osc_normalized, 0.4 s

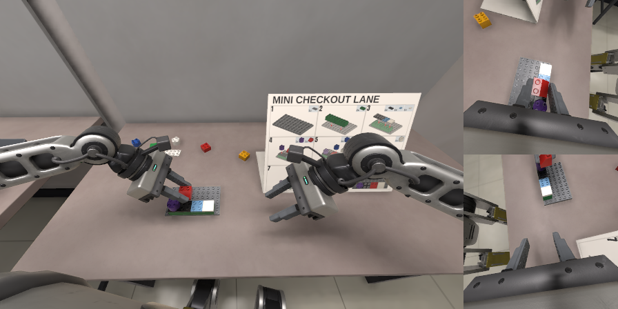R 307 -50 106, -12 58 -81, 98 21 0, 48. L 311 178 90, 11 -57 -81, -98 -19 0, 31. Base. Camera 119 15 457, 68 13 -72, 19 -98 0

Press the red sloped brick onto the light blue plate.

[0.000, 0.000, 0.000, 0.000, 0.000, 0.000, 0.13, -0.031, -0.134, -0.172, 0.000, -0.001, 0.011, 0.62, 0.000, 0.000, 0.000]
